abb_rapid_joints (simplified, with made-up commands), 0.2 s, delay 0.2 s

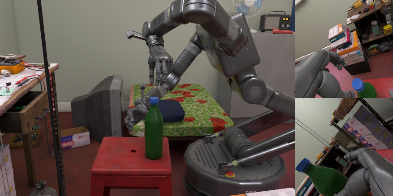R joints 63 -5 -71 62 146 -21 -25, 483 305 582, -48 88 0, 88 48 2, 96, tips 15 -12 123, 21 105 124, 4 107 125, -13 107 122, -28 104 102. L joints 155 48 -128 127 -83 115 -2, 444 339 743, 8 18 -98, 32 -94 -15, 58, tips 15 -11 124, 24 -83 126, 6 -84 125, -10 -40 66, -22 -39 60. Torso joints 42. Camera 510 1374 996, -3 -96 -29, -100 4 0
T_ROB_R: MoveAbsJ [62.6,-5.4,-70.8,61.9,146.3,-21.4,-25.2], v10, fine, tool0;
T_ROB_R: g_MoveTo 96.0;
T_ROB_R: Set_thumb [14.9,-12.0,123.1];
T_ROB_R: Set_index [21.1,105.4,124.3];
T_ROB_R: Set_middle [4.5,106.8,124.9];
T_ROB_R: Set_ring [-12.7,107.1,121.6];
T_ROB_R: Set_little [-28.3,104.2,102.4];
T_ROB_L: MoveAbsJ [154.6,48.2,-127.8,127.0,-82.9,115.5,-2.2], v10, fine, tool0;
T_ROB_L: g_MoveTo 58.0;
T_ROB_L: Set_thumb [14.9,-10.6,124.1];
T_ROB_L: Set_index [23.6,-83.5,125.6];
T_ROB_L: Set_middle [6.4,-83.7,125.0];
T_ROB_L: Set_ring [-9.9,-40.0,65.8];
T_ROB_L: Set_little [-21.8,-38.7,59.7];
Set_torso [42.4];

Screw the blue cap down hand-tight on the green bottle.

T_ROB_R: MoveAbsJ [64.8,1.9,-68.2,68.9,139.7,-23.3,-14.6], v150, fine, tool0;
T_ROB_R: Set_thumb [15.1,-11.6,123.7];
T_ROB_R: Set_index [21.1,105.9,123.6];
T_ROB_R: Set_middle [4.5,107.0,124.9];
T_ROB_R: Set_ring [-12.6,107.3,121.5];
T_ROB_R: Set_little [-27.6,103.6,102.7];
T_ROB_L: MoveAbsJ [155.1,32.4,-127.8,131.0,-73.5,115.1,16.1], v400, fine, tool0;
T_ROB_L: g_MoveTo 58.1;
T_ROB_L: Set_thumb [15.1,-10.5,124.1];
T_ROB_L: Set_index [23.8,-83.8,125.5];
T_ROB_L: Set_middle [6.5,-83.7,124.9];
T_ROB_L: Set_little [-21.5,-38.6,59.7];
